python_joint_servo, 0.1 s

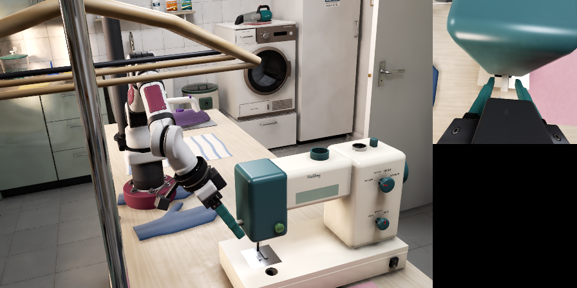R joints 91 49 67 9 81 -128, 110 -510 1061, 50 0 -87, 0 -100 0, 46. Camera -126 -1206 1527, 27 89 -36, 95 -31 -6
arm.servo_j([1.592, 0.849, 1.169, 0.157, 1.418, -2.228])
arm.gripper.move(0.046)

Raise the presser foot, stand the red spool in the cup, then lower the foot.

arm.gripper.move(0.006)
